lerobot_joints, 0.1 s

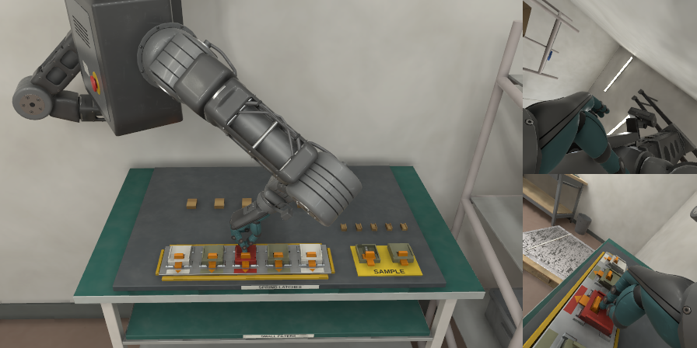R joints 42 56 -97 114 84 -62 -99, 183 -185 61, -1 0 -100, -87 49 1, 0, tips 15 49 116, 26 48 125, 4 44 123, -10 42 60. L joints -54 13 -7 138 155 -81 13, 146 147 517, -40 -20 90, -79 57 -22, 96, tips 15 12 123, 21 -106 124, 4 -106 125, -13 -107 122. Torso joints 566. Base. Camera -231 -990 873, 42 73 -54, 87 -50 0
{"right_j1.pos": 41.5, "right_j2.pos": 56.2, "right_j3.pos": -97.2, "right_j4.pos": 113.7, "right_j5.pos": 84.1, "right_j6.pos": -61.5, "right_j7.pos": -99.4, "right_grip.pos": 0, "right_thumb_x.pos": 14.9, "right_thumb_y.pos": 49.1, "right_thumb_z.pos": 116.2, "right_index_x.pos": 25.8, "right_index_y.pos": 48.2, "right_index_z.pos": 125.0, "right_middle_x.pos": 4.1, "right_middle_y.pos": 44.3, "right_middle_z.pos": 123.4, "right_ring_x.pos": -10.2, "right_ring_y.pos": 41.5, "right_ring_z.pos": 59.9, "left_j1.pos": -54.4, "left_j2.pos": 12.6, "left_j3.pos": -6.7, "left_j4.pos": 138.1, "left_j5.pos": 154.5, "left_j6.pos": -80.6, "left_j7.pos": 12.6, "left_grip.pos": 100, "left_thumb_x.pos": 15.1, "left_thumb_y.pos": 12.0, "left_thumb_z.pos": 123.1, "left_index_x.pos": 21.1, "left_index_y.pos": -105.7, "left_index_z.pos": 124.2, "left_middle_x.pos": 4.0, "left_middle_y.pos": -106.2, "left_middle_z.pos": 125.3, "left_ring_x.pos": -12.5, "left_ring_y.pos": -106.9, "left_ring_z.pos": 121.5, "t1.pos": 565.6, "forward.pos": 0.0, "left.pos": 0.0, "turn_left.pos": 0.0}

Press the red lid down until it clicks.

{"right_j1.pos": 42.0, "right_j2.pos": 57.4, "right_j3.pos": -96.8, "right_j4.pos": 115.7, "right_j5.pos": 83.9, "right_j6.pos": -62.0, "right_j7.pos": -98.6, "right_grip.pos": 0, "right_thumb_x.pos": 10.4, "right_thumb_y.pos": 40.1, "right_thumb_z.pos": 119.4, "right_index_x.pos": 27.6, "right_index_y.pos": 52.4, "right_index_z.pos": 126.1, "right_middle_x.pos": 3.7, "right_middle_y.pos": 50.9, "right_middle_z.pos": 126.4, "right_ring_x.pos": -10.2, "right_ring_y.pos": 41.5, "right_ring_z.pos": 59.2, "left_j1.pos": -54.5, "left_j2.pos": 12.6, "left_j3.pos": -6.7, "left_j4.pos": 138.1, "left_j5.pos": 154.5, "left_j6.pos": -80.6, "left_j7.pos": 12.6, "left_grip.pos": 100, "left_thumb_x.pos": 15.0, "left_thumb_y.pos": 11.9, "left_thumb_z.pos": 123.1, "left_index_x.pos": 21.1, "left_index_y.pos": -105.6, "left_index_z.pos": 124.2, "left_middle_x.pos": 4.0, "left_middle_y.pos": -106.2, "left_middle_z.pos": 125.3, "left_ring_x.pos": -12.6, "left_ring_y.pos": -106.9, "left_ring_z.pos": 121.5, "t1.pos": 566.0, "forward.pos": 0.1, "left.pos": -0.1, "turn_left.pos": 0.0}
